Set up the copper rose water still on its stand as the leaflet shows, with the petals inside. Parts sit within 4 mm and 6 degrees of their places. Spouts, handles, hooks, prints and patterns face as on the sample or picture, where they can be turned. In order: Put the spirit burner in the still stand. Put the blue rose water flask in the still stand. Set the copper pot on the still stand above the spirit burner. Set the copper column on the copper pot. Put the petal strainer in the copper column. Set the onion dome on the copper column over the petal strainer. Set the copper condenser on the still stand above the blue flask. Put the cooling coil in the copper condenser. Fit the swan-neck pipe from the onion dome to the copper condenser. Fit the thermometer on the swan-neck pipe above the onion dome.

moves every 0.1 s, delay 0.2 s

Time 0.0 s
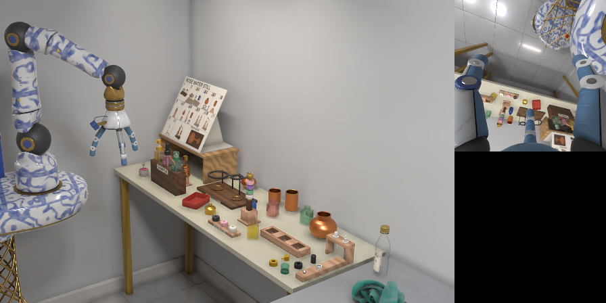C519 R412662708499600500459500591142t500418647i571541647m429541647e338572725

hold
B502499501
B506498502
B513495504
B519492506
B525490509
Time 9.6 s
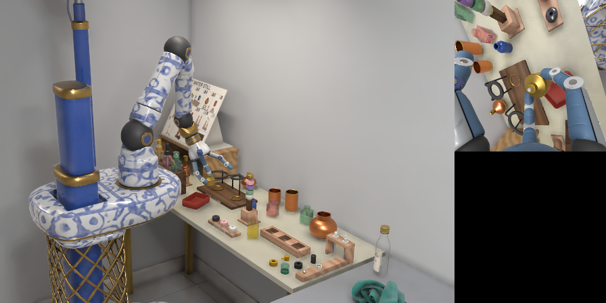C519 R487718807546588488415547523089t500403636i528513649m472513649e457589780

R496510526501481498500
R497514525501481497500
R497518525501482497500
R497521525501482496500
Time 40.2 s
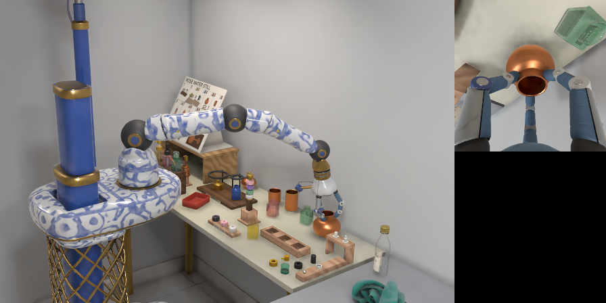C519 R594731747517598501562488577045t500471646i528516646m474515646e507639740

R499464501
R496455504
R491450508
R483451516
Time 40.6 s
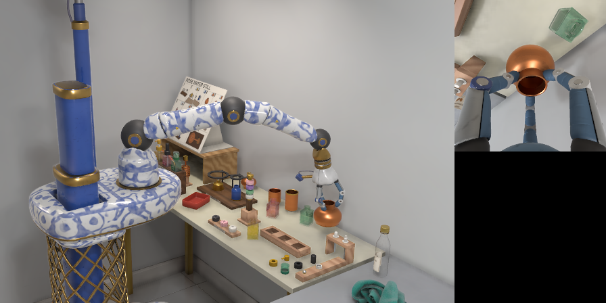C519 R593718748518598501563488577045t500471646i528516646m474515646e505630740

R476457524e480458506
R469467531e478459509
R464475535e476462512
R462484538e476467515
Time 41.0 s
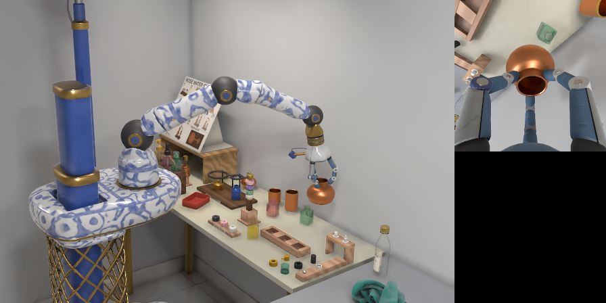C519 R584700757518598501563488577045t500471646i528516646m474515646e496612742

R461490539e477472516
R460495539500500501500i473486488
R459498539
R460499539
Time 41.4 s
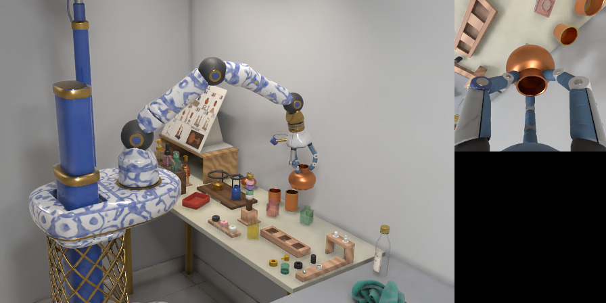C519 R568695773518598501563488577045t500471646i528516646m474515646e486599749

R460499539
R460499539
R460499540
R461499539
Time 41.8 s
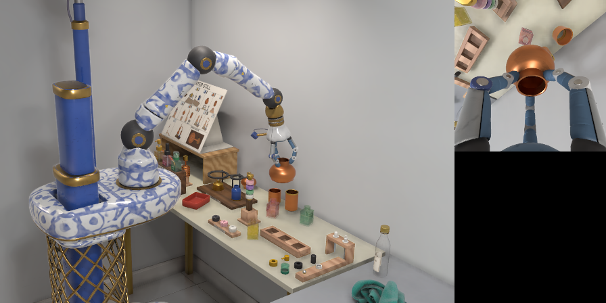C519 R549695792518598500563488577045t500471646i528516646m473515646e477592757

R460500539
R460499539500500501500
R460499539
R461499539
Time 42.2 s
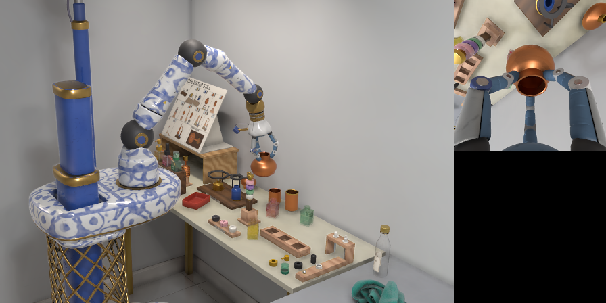C519 R534695807518598500563488577045t500471646i528516646m473515646e469588764

R461500539
R460502539
R460503539
R461506538
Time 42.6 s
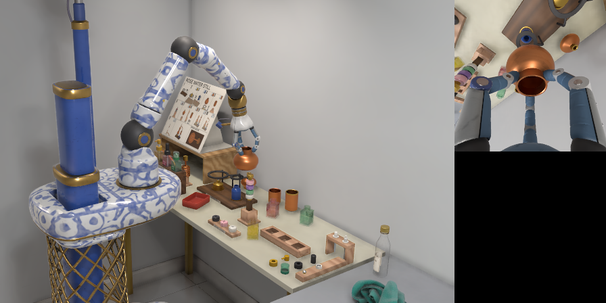C519 R515696825518598500563488577045t500471646i528516646m473515646e462587772

R463511537
R467518532
R474522525
R484520515
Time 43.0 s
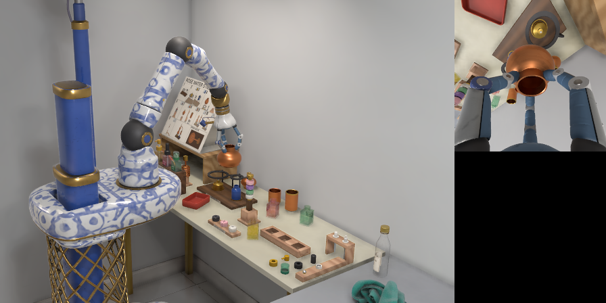C519 R502701839518598500563488577045t500471646i528516646m473515646e458590781

R494515507
R499508501
hold
hold
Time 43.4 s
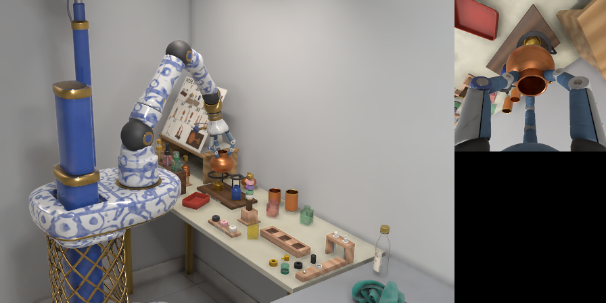C519 R498708843518598500563489577045t500471646i528516646m473515646e458594786

hold
hold
R496502503500500501500
R493504507
R492506508501500501500
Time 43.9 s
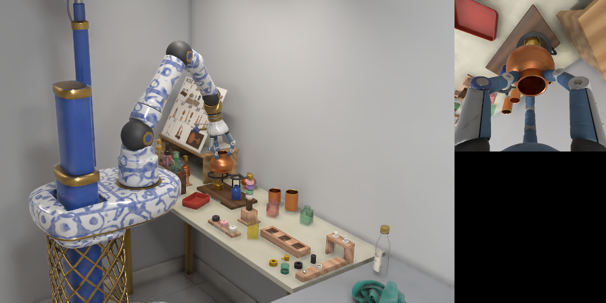C519 R497708844517599500563489577045t500471646i528516646m473515646e458594787

R493507507501500502500
R495507504
R498506502i473486487m527486487
R499505500
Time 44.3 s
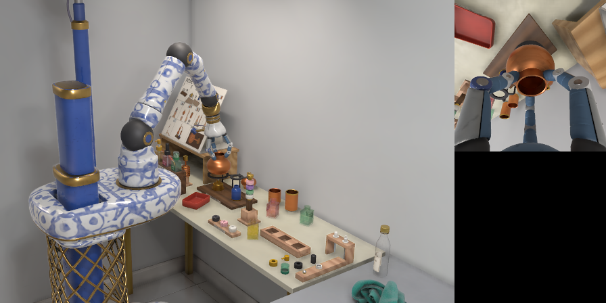C519 R494711846515599501563489577045t500471646i528516646m473515646e458596789

R500505499
R500505499
R500504500
R500502500
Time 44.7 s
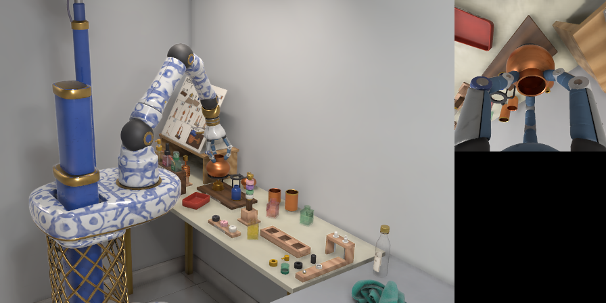C519 R494714846515599501563489577045t500471646i528516646m474515646e459597790

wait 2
Rt500510497i485493495m514493495
Rt500499500i499500500m501500500
Ri501500500m499500500
Rt500499500i501501500m499501500
Rt500499500i501501500m499501500
Rt500498500i502501500m498501500
Rt500490500i508504500m493504500
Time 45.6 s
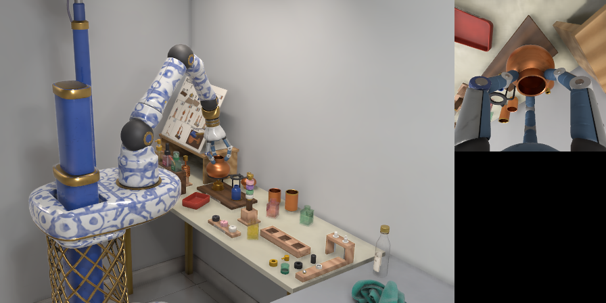C519 R494714846515599501563489577052t500468646i531518646m471517646e459597790

Ri507504500
Rt500493500i503502500
hold
R500499500t500494500i504502500m494503500
R500497500t500494500
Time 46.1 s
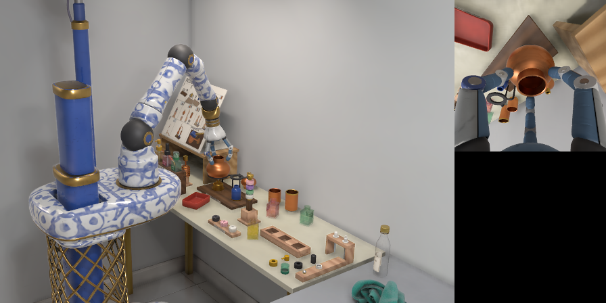C519 R494714846515599501563489577067t500459646i536521646m465521646e459598790

R500491500i504502500
R501484499
R507478496
R516475491500500501500
